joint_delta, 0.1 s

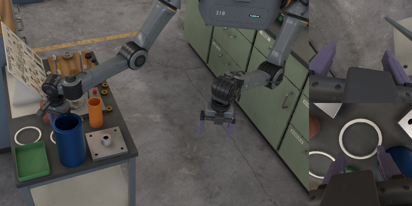R joints 26 24 42 53 46 -88 99, 382 -685 79, 0 1 -100, 22 98 1, 64. L joints 24 -12 -38 89 13 -115 28, 460 -55 214, 0 0 -100, 0 -100 0, 94. Torso joints 467. Base. Camera 1417 -209 1191, -74 -6 -67, -11 99 4

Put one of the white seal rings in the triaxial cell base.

R507488529480484544499500 L500500500500500500500500 B500500500
